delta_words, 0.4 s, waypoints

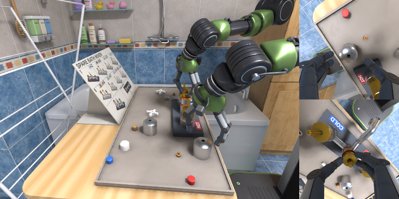R 145 275 646, 5 100 -5, 68 -7 -73, 26, tips 0 -22 144, 12 21 146, -12 22 146. L 156 314 415, 0 100 0, -78 0 62, 74, tips 0 46 145, 12 -45 146, -12 -45 147. Base. Camera 406, -1 43 90, 100 3 0

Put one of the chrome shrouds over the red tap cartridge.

R right 1 up 1 away 1 tipaway 1 cw 67 close 15t500525489i500483494m500480493 L right 0t500500500i500500500m500499500 B500500500
